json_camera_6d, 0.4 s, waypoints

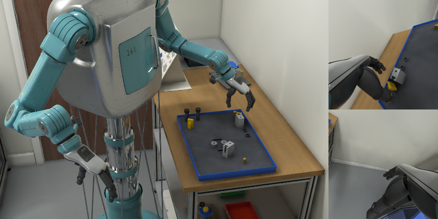R -188 217 1176, 1 85 52, 86 26 -44, 96, tips 15 -12 123, 21 106 124, 4 106 125. L 319 -13 1822, 2 85 53, -95 -15 27, 65, tips 15 -6 124, 24 -86 125, 6 -86 125. Base. Camera 1888, -1 -85 -52
{"right": {"position": [-0.188, 0.217, 1.176], "rotation": [0.510, -0.451, 0.733, 0.860, 0.259, -0.439], "gripper": 0.096, "thumb": [0.015, -0.012, 0.123], "index": [0.021, 0.106, 0.124], "middle": [0.004, 0.106, 0.125]}, "left": {"position": [0.319, -0.013, 1.822], "rotation": [-0.311, 0.509, -0.803, -0.950, -0.152, 0.271], "gripper": 0.065, "thumb": [0.015, -0.006, 0.124], "index": [0.024, -0.086, 0.125], "middle": [0.006, -0.086, 0.125]}, "base": [0.000, 0.000, 0.000]}

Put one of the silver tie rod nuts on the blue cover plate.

{"right": {"position": [-0.188, 0.217, 1.176], "rotation": [0.509, -0.451, 0.733, 0.860, 0.258, -0.439], "gripper": 0.096, "thumb": [0.015, -0.012, 0.123], "index": [0.021, 0.106, 0.124], "middle": [0.004, 0.106, 0.125]}, "left": {"position": [0.253, 0.078, 1.706], "rotation": [-0.535, 0.447, -0.717, -0.845, -0.266, 0.464], "gripper": 0.066, "thumb": [0.015, -0.006, 0.124], "index": [0.024, -0.087, 0.125], "middle": [0.006, -0.086, 0.125]}, "base": [0.000, 0.000, 0.000]}
